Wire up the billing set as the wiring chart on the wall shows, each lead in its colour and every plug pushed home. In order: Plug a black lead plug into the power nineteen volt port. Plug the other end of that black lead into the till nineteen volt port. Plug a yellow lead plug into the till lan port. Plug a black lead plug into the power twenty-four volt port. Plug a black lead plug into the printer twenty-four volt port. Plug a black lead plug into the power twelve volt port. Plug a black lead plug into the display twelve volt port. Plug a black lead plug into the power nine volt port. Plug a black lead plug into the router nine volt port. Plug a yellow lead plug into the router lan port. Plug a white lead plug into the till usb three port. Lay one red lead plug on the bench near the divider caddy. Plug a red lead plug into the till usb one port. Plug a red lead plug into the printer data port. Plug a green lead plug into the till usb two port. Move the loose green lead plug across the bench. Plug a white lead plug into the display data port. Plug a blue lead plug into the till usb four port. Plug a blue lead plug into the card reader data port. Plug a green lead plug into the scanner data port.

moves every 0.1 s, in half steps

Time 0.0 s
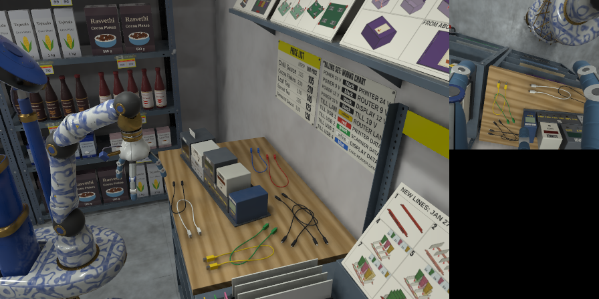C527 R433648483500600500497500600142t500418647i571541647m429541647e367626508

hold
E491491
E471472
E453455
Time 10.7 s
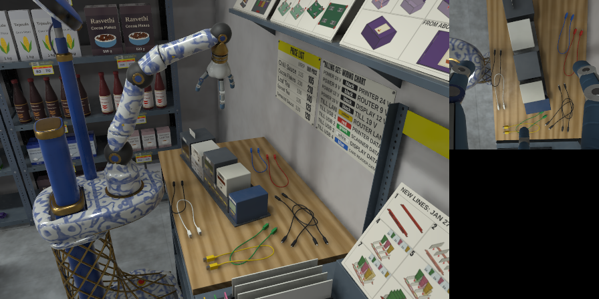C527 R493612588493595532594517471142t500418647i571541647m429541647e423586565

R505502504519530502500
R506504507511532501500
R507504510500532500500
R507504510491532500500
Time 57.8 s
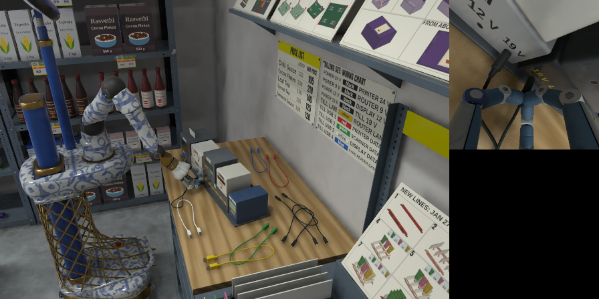C527 R467726600568573511549466420001t500492633i505503631m494509634e388608596

R517498510
R517498510
R516500509
hold
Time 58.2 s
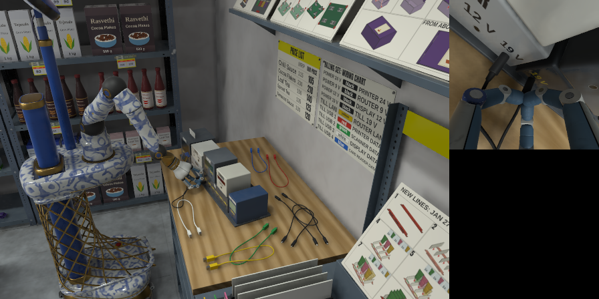C527 R468726600568573511549466420001t500492633i505503631m494509634e389608597

hold
R509500504t500514490m517486483
R505500503t500509493i491494491m512490487
R504500502t500499498i502500498m501496495
R502498501t500492500i510505501m493501498
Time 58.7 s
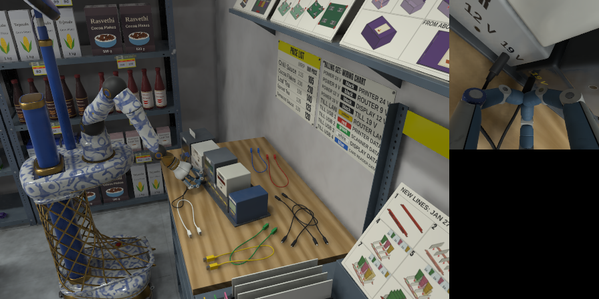C527 R468726600568573511549466420001t500491632i505503630m493509633e389608597

Rt500491501i510506502m491501499
Rm490501501
R498494499m495500501
R496488498499500502500t500498500e485492493
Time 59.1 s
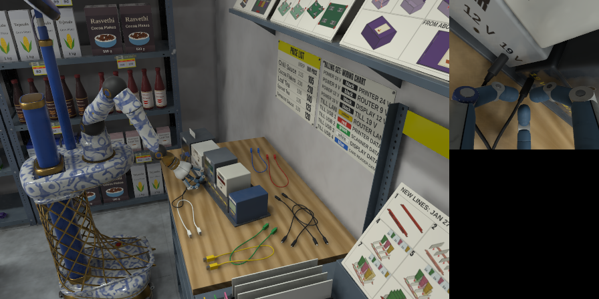C527 R468726600568573511549466420019t500483633i515509632m484509633e389607597

R492476498498500508500t500499500m501500500e472484494
R489466495499500513500e461476493
R483458494497498516500t500501500e445478481
R480456491497498516500
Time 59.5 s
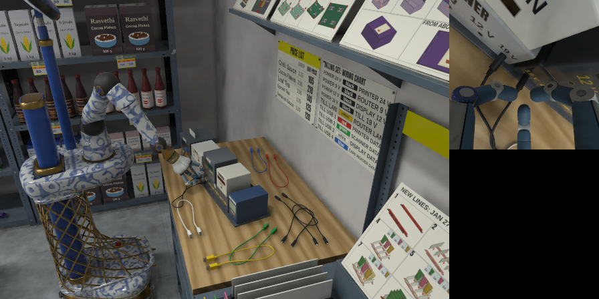C527 R465719600561578510553469421020t500482633i515509632m485509633e380603595

R486470491498500510500
R495490496
hold
hold
